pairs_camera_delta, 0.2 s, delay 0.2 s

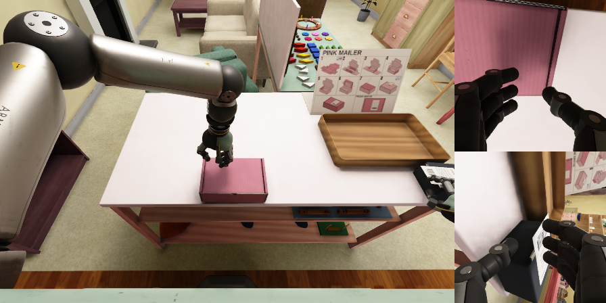R 712 123 674, 22 -44 87, 10 -88 -47, 30, tips 0 -24 145, 23 23 146, 0 23 146, -23 23 146. L -43 24 680, -12 58 80, -99 -8 -9, 29, tips 0 24 145, 23 -23 146, 0 -23 147, -23 -23 146. Base. Head 0 52. Camera 1486, 0 -62 -79

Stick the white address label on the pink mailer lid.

R: position x=+7 y=-15 z=+16 rotation rx=+0.0 ry=+0.1 rz=+0.1 grip=+1 thumb thumb_x=+0 thumb_y=+0 thumb_z=+1 index index_x=+0 index_y=+0 index_z=+0 middle middle_x=+0 middle_y=+0 middle_z=+0 ring ring_x=+0 ring_y=+0 ring_z=+0 | L: position x=+0 y=+0 z=+0 grip=+1 thumb thumb_x=+0 thumb_y=+1 thumb_z=+0 index index_x=+0 index_y=+0 index_z=+0 middle middle_x=+0 middle_y=+0 middle_z=-1 ring ring_x=+0 ring_y=+0 ring_z=+0 | base forward=+0 left=+0 turn_left=+0.0 | head pan=-0.1 tilt=+0.0
